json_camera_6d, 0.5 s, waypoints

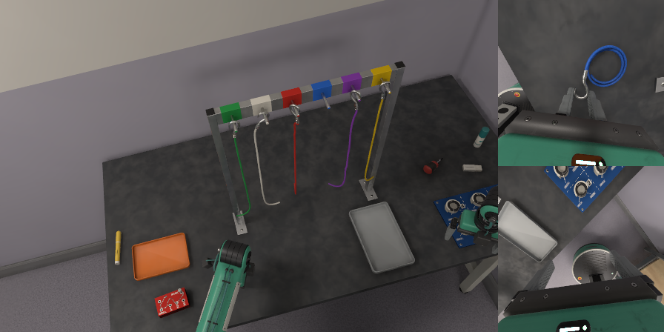R 607 207 1166, 10 56 83, 92 26 -29, 110. L -20 357 1369, 9 53 84, 18 -84 51, 28. Camera 1365, -10 -55 -83
{"right": {"position": [0.607, 0.207, 1.166], "rotation": [0.369, -0.792, 0.487, 0.924, 0.255, -0.286], "gripper": 0.110}, "left": {"position": [-0.020, 0.357, 1.369], "rotation": [-0.979, -0.108, 0.173, 0.183, -0.841, 0.510], "gripper": 0.028}}

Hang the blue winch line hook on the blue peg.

{"right": {"position": [0.607, 0.208, 1.165], "rotation": [0.369, -0.792, 0.485, 0.924, 0.256, -0.285], "gripper": 0.110}, "left": {"position": [0.011, 0.262, 1.273], "rotation": [-0.965, 0.258, -0.055, -0.263, -0.938, 0.227], "gripper": 0.000}}
